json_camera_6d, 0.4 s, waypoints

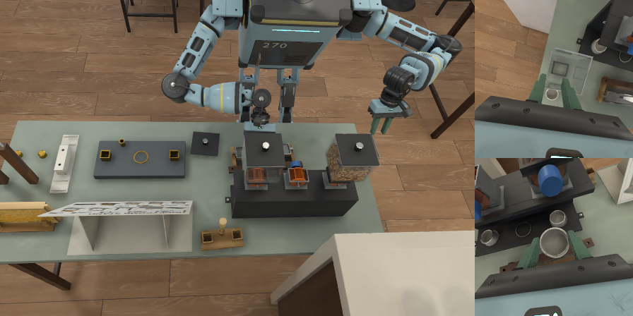R 75 -10 1257, -6 97 22, -100 -4 -7, 55. L 512 -100 1238, -4 74 67, -99 5 -11, 31. Base. Camera 1210, 8 -50 -86
{"right": {"position": [0.075, -0.010, 1.257], "rotation": [0.062, 0.221, -0.973, -0.996, -0.041, -0.073], "gripper": 0.055}, "left": {"position": [0.512, -0.100, 1.238], "rotation": [0.113, 0.671, -0.733, -0.993, 0.050, -0.107], "gripper": 0.031}, "base": [0.000, 0.000, 0.000]}

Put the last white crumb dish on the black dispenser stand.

{"right": {"position": [0.181, 0.070, 1.286], "rotation": [-0.244, 0.153, -0.958, -0.890, -0.428, 0.158], "gripper": 0.048}, "left": {"position": [0.531, -0.061, 1.256], "rotation": [0.115, 0.671, -0.733, -0.993, 0.051, -0.109], "gripper": 0.031}, "base": [0.000, 0.000, 0.000]}
